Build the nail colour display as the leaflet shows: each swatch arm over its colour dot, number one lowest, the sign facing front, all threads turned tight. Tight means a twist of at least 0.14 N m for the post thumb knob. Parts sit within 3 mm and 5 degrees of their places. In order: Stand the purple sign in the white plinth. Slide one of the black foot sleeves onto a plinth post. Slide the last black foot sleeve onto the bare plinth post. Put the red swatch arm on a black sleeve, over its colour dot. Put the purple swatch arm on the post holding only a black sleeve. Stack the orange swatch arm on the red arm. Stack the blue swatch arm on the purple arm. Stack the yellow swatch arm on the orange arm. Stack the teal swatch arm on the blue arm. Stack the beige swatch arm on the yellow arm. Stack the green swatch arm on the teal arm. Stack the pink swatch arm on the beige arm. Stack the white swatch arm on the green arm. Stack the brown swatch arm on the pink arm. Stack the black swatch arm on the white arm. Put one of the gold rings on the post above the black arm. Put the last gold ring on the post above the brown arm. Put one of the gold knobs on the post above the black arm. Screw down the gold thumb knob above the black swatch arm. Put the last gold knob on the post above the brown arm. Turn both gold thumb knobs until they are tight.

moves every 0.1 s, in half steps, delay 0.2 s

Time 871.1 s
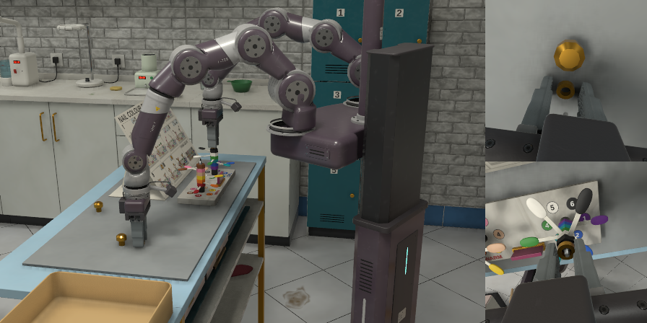C517 R477638731501600500520499598021e528534719 L434667608500600500502500600034e469550616

R502500501 L502498501499500502481
hold
L502498501
hold
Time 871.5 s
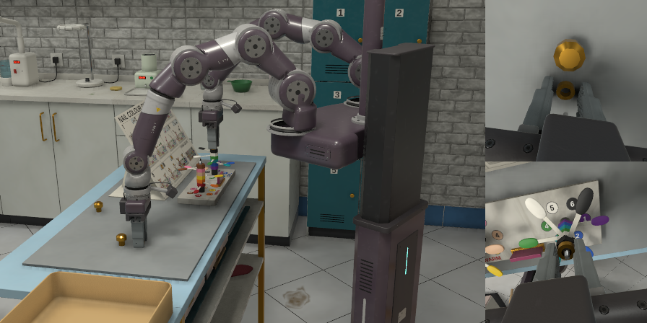C517 R477638731501600500520499598021e527534719 L434668608499600500502500600021e470550616

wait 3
R502500501499500502512 L507474506500502500500
R502496501499500502513 L511452520500504500500
R508476502 L522444551500508500500
R520458504500502500506 L537448580501514498500
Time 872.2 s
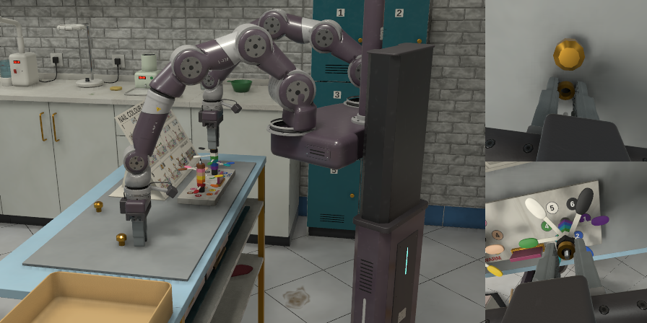C517 R477638731500600500520500598034e528534719 L435665609499600500503500600021e471545617

R553468510500508500500 L545450599501518498500
R589492516500516500505 L547454606501518498500
R609510520500520500500 L549456609502518499500
R615518520500522500503 L547456606502518499500
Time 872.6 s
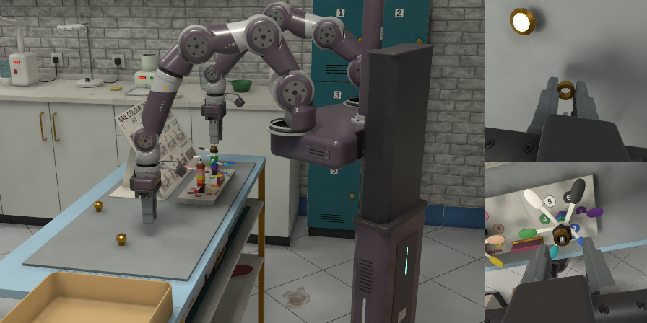C517 R484633733500600500524500597045e534525720 L441654626499600499513501599021e477534630

R619522521498522499500 L547456608502518499500
R617524521498522499500 L547456608502518499500
R613522519501520498500 L548456611502520499500
R606520517501518498500 L549456609502520499500
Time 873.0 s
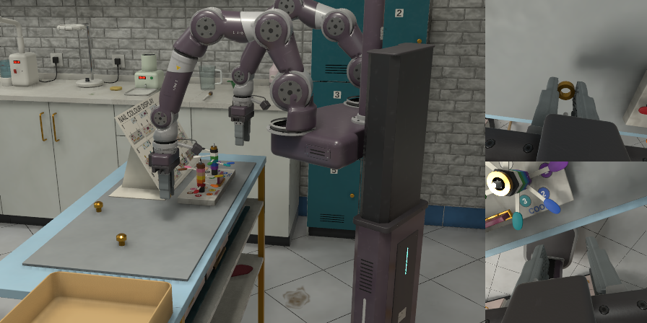C517 R508637737499600500539501592048e543519724 L451645648499600499526501597021e485525643

R583516515501514498500 L549456609502518499500
R560512510501510498500 L547458606502518499500
R532506505501506498500 L544460603501518498500
L542464596501516498500
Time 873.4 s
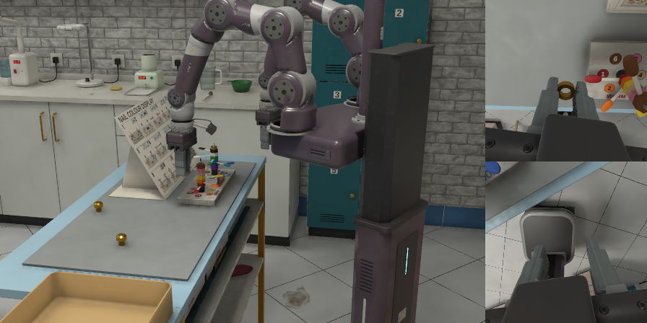C517 R527641741499600500550500587048e549518729 L460636670499600499538501592021e494519654

L534482575502512499500
R501498498500500500500 L524500547502508499500
L510504522
L504500507
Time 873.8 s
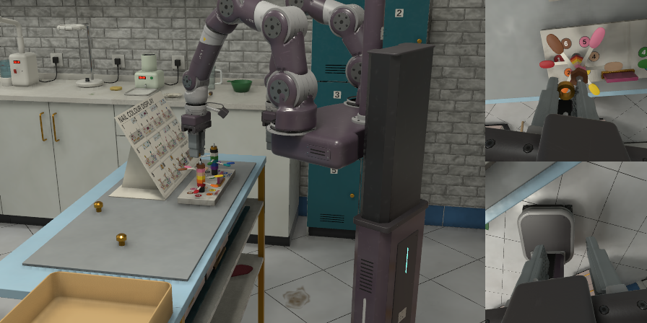C517 R529641741500600500551500586048e549518729 L467631688499600499548501588021e499518661

hold
hold
hold
hold
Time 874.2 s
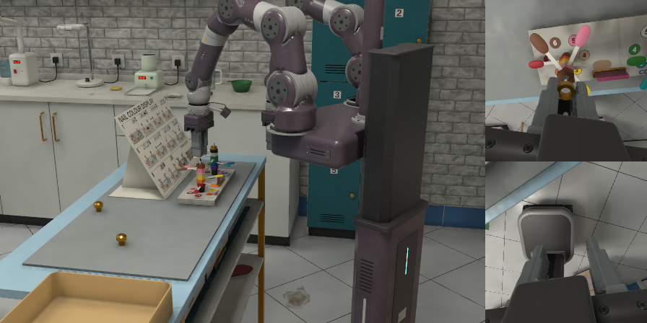C517 R529641741500600500551500586048e549518729 L468632690499600500549500587021e499518662

hold
R501500498
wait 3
L502508499
L502518499
L502522499
L502520499
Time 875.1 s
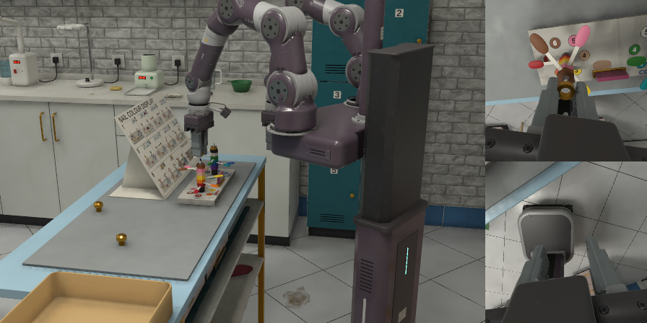C517 R529641741500600500551500586048e549518729 L468633690500600500549500587021e499519663

L502520499
L502520499
L502512499
hold
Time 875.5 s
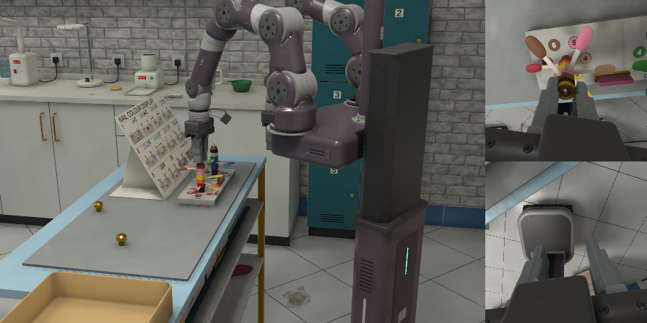C517 R529641741500600500551500586048e549518729 L468638690500600500549501587021e497522664

hold
L502500499500502500512
hold
L501498498500500500500
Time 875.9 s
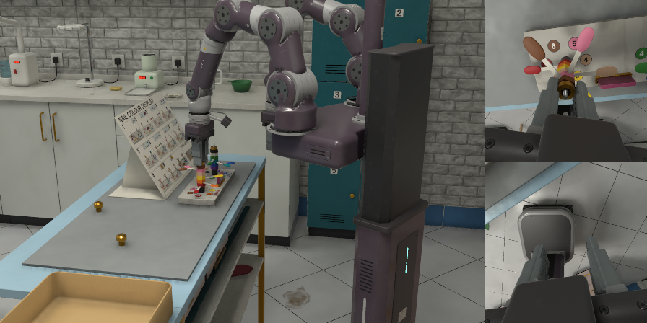C517 R529641741500600500551500586048e549518729 L468639690499600500549501587023e497523664

hold
L501486498
L499464496
L489460476501498502510
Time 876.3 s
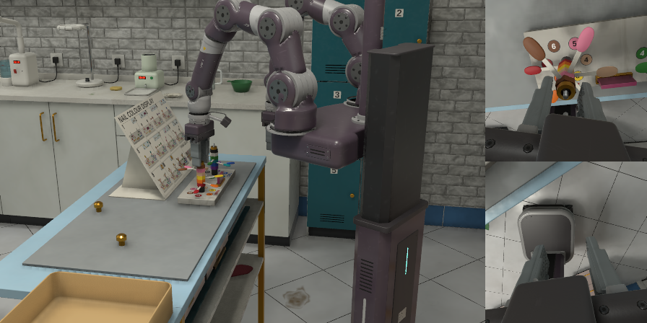C517 R529641741500600500551500586048e549518729 L468639689500600500549501587033e497522664

L469478443503496503500
L446502423503494505505
L422520424503492505500
L408528439502492507500
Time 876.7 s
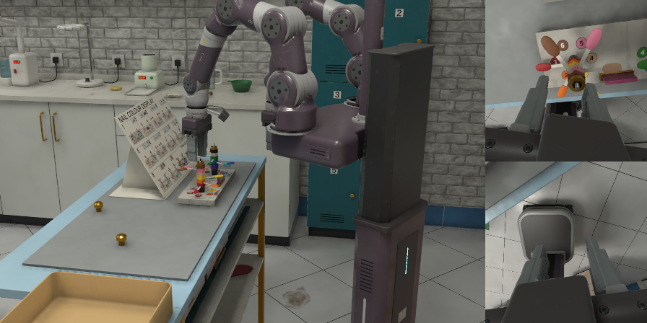C517 R529641741500600500551500586048e549518729 L464633682498600502547500588048e496518657

L397530454502492507500
L391528467502492509500
L389526479502494509500
L388524485502494509503
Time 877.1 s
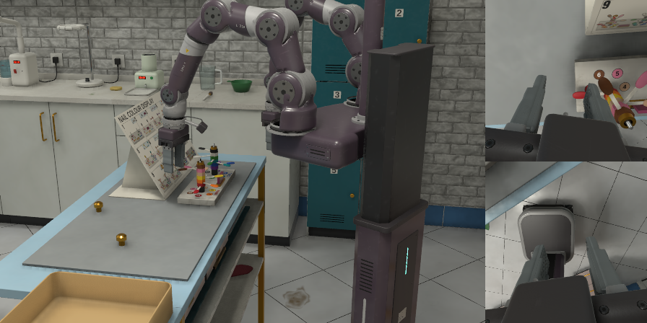C517 R529641741500600500551500586048e549518729 L444639671494600504542499591048e483526652

L387526487502492509500
L384526488502492509500
L384526488502494509500
L389526487502494509500
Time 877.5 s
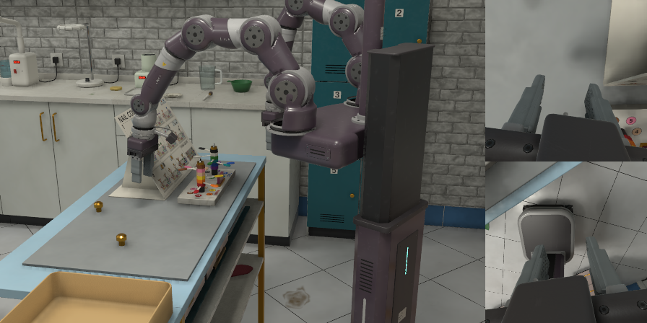C517 R529641741500600500551500586048e549518729 L421645667490599505538500593051e471539650

L397528490502492509500
L417530492502494507500
L447532495502496507500
L473524498
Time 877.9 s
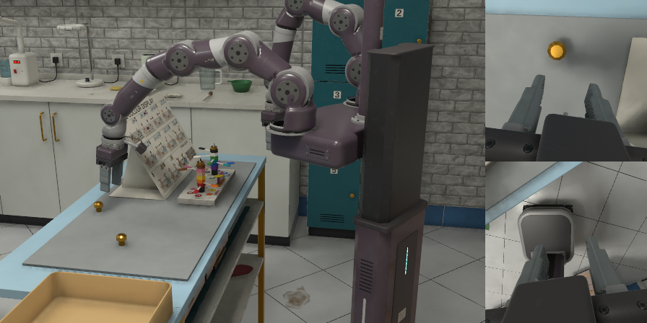C517 R529641741500600500551500586048e549518729 L398651665486599505533500594051e461557648

L492510500
hold
L504498501
hold
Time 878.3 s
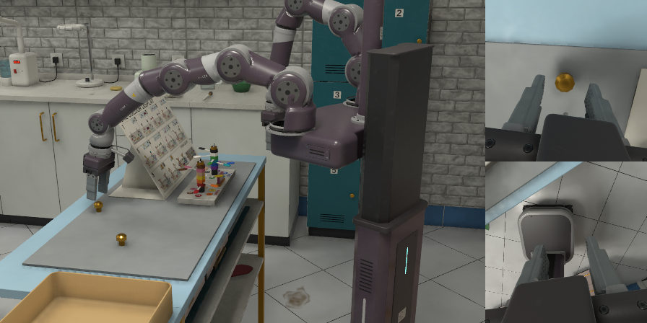C517 R529641741500600500551500586048e549518729 L393656664484599506532500595051e460562648

L502504501500510500488
L504516499500528500500
L506528500500530500500
L504534499499518502500
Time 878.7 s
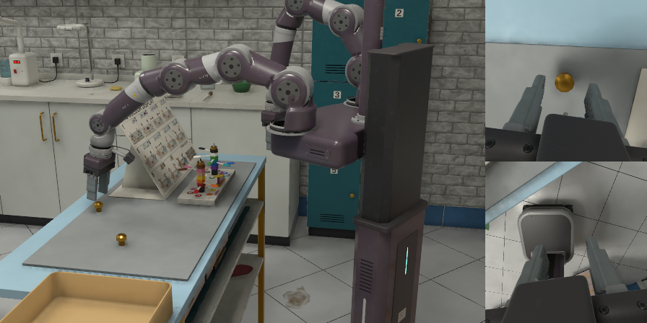C517 R529641741500600500551500586048e549518729 L393657664484599506537500593039e460564647

L502530499
L502520501
L504508501500500500481
hold
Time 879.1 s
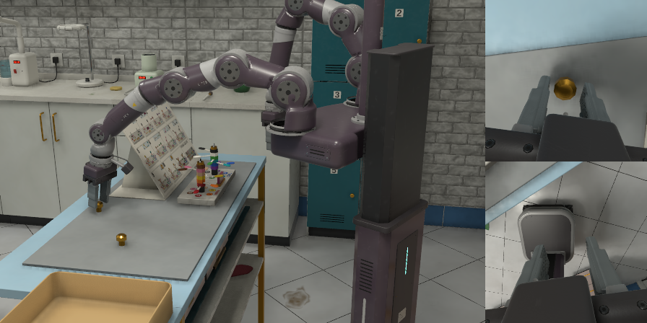C517 R529641741500600500551500586048e549518729 L393663664485598508548500588039e459569647

hold
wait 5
L504496499
hold
hold
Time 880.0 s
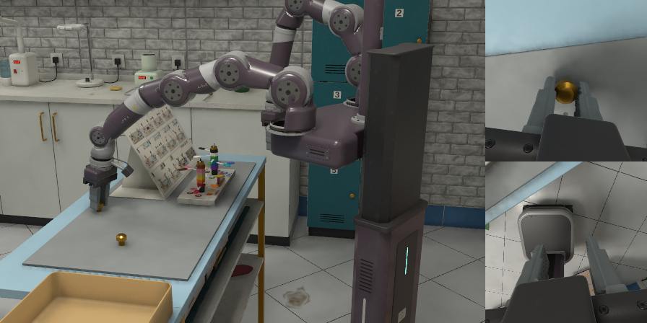C517 R529641741500600500551500586048e549518729 L393664664485598508548500588026e459569647

hold
L506472502
L511444503500502500500
L534422512500508500500
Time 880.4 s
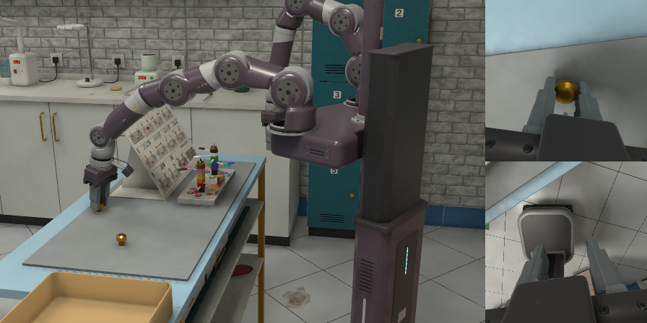C517 R529641741500600500551500586048e549518729 L393663664485598508548500588026e459568647

R504498501 L560416522500516500500
L586422534501522498500
L601436541499526498500
L610446544499528498500
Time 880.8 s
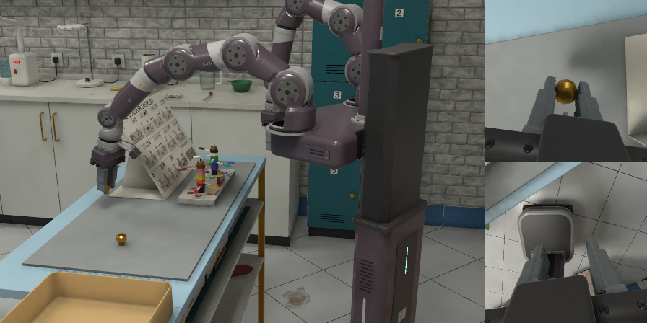C517 R529641741500600500551500586048e549518729 L404647668484598510556501583026e466547649

L610450544501528498500
L611450542501528496500
L611448542499530496500
L610450544499530498500
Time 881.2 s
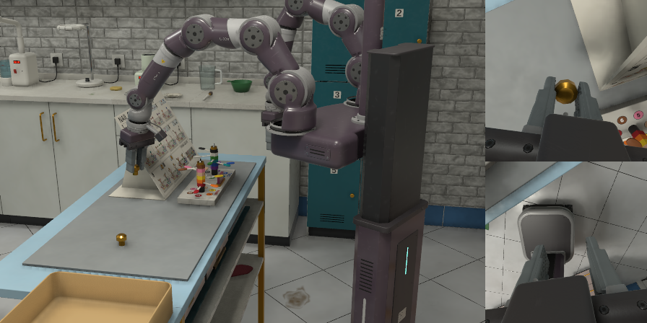C517 R529641741500600500551500586048e549518729 L426636678486598513571501570026e479530652

L610452544501528498500
L609452547501528498500
L604454556501526498500
L598462569499522498500
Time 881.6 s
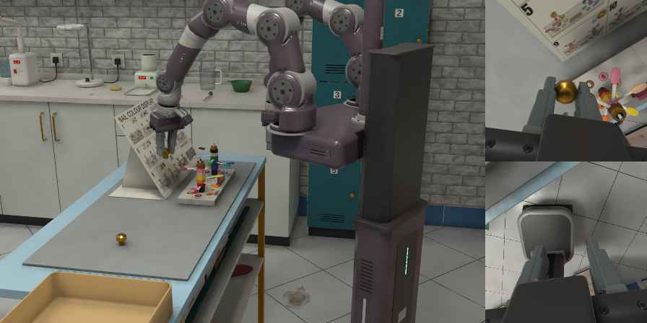C517 R529641741500600500551500586048e549518729 L448626687489598515584501554026e494517654

L590470582501518498500
L578478595501514498500
L567484604501510496500
L555492608
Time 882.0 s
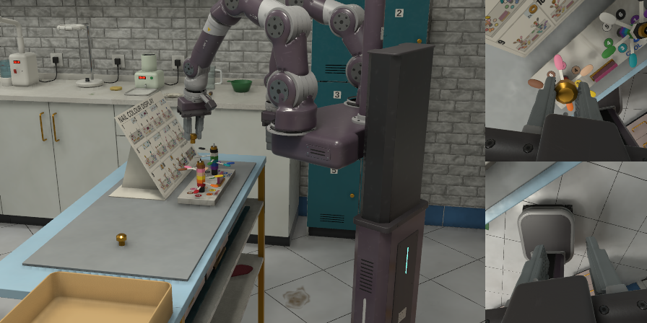C517 R529641741500600500551500586048e549518729 L466620703491598515590502543026e505512660

L547502608
L540516596
L531530576
L520540546
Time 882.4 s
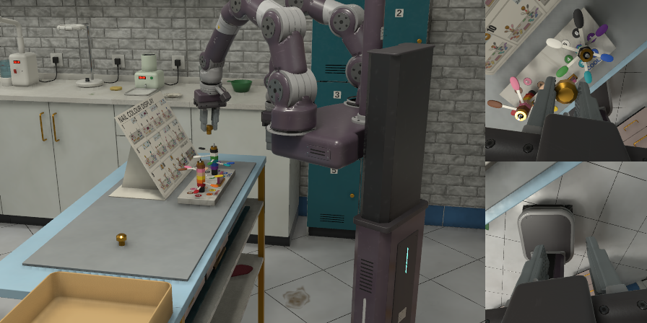C517 R529641741500600500551500586048e549518729 L475621725493599515591500541026e507517673

L511540520
L505524506
L502508501
hold
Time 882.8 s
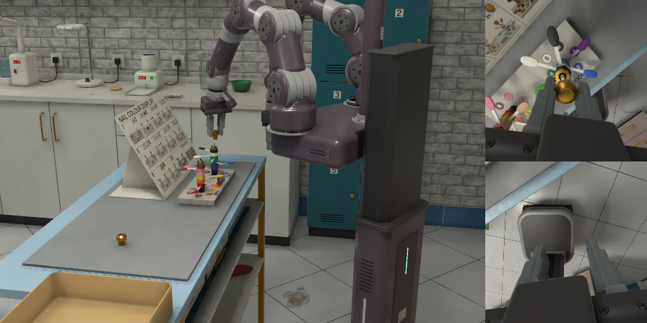C517 R529641741500600500551500586048e549518729 L478628731493599515591500541026e507523678

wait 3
L501498498
L499500498
hold
L501498498
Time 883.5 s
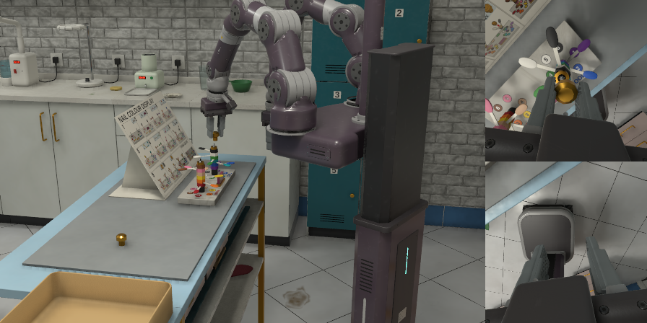C517 R529641741500600500551500586048e549518729 L477628731493599516591500541026e507523679

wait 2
L499500498
L496502499
L494504498
L498506499
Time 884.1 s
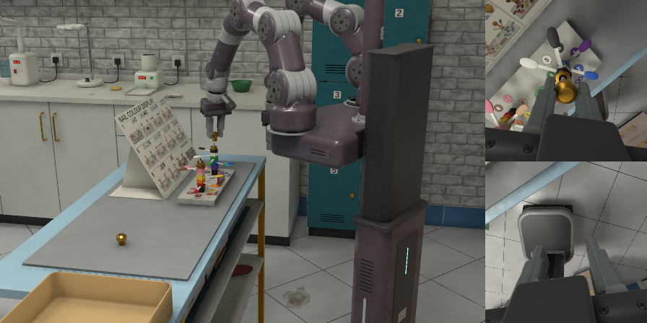C517 R529641741500600500551500586048e549518729 L477629731493599516591500541026e506524679

L501510498
L501512498
L501510498
L502508499
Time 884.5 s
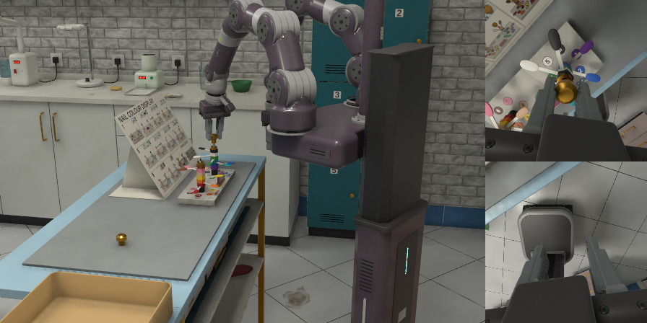C517 R529641741500600500551500586048e549518729 L476631731493599516591500541026e506525679

L502506499
L501504498
L501504498500508500500
L501504498500522500500
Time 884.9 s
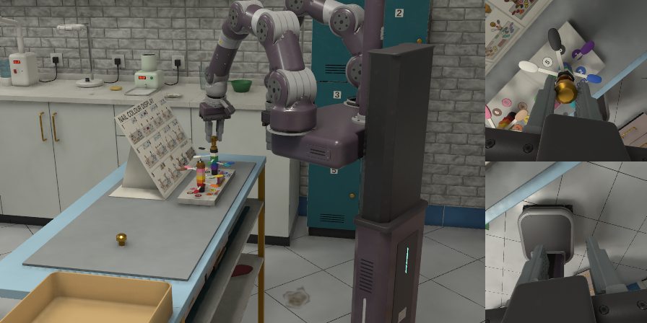C517 R529641741500600500551500586048e549518729 L476632731493598516591500541026e505526680

L502504499500534500500
L502502499499538502500
L502502499499540502500
L501502498500540500500
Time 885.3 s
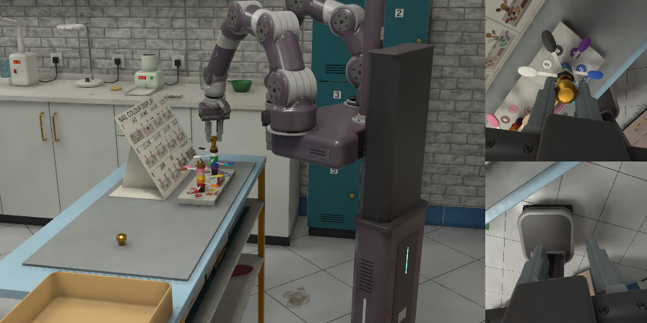C517 R529641741500600500551500586048e549518730 L476632731496598517598500522026e504526679

L501502498499538502500
L501502498499538502500
L501504498500538500500
L501502498499540502500
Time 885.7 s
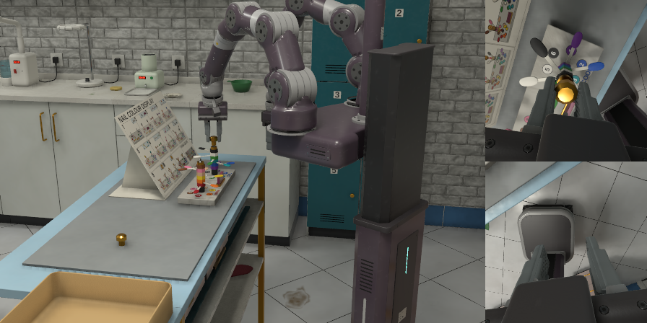C517 R529641741500600500551500586048e549518729 L476632731501598517600500494026e503527679

L501502498499530502500
L501502498500516500500
hold
hold
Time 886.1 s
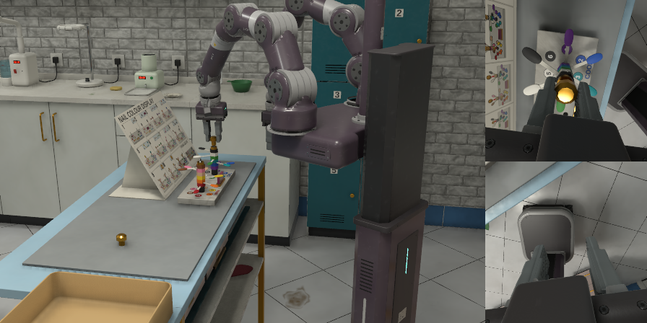C517 R529641741500600500551500586048e549518729 L476632731505598517596500474026e502528679

L501498498
hold
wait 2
R489494495500480500500 L501498498500500500512
R475488493500456500500 L501494498
